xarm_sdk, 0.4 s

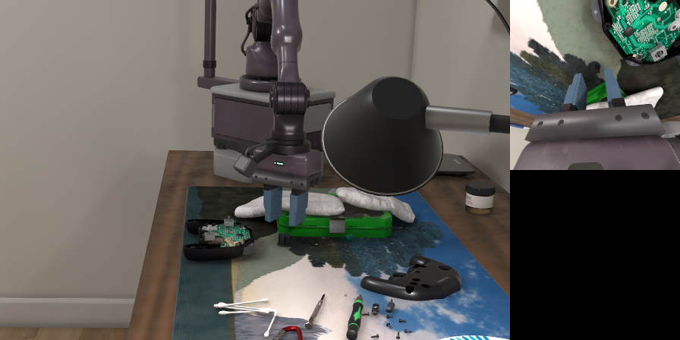R 352 346 51, 0 0 -100, 22 -97 0, 31. Camera 1336 1158 437, -72 -65 -24, -67 74 3
arm.set_servo_cartesian([352.4, 345.5, 50.6, -179.9, 0.1, 12.9])
arm.set_gripper_position(279)

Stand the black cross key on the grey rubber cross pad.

arm.set_servo_cartesian([352.5, 346.7, 27.2, -179.9, 0.1, 12.4])
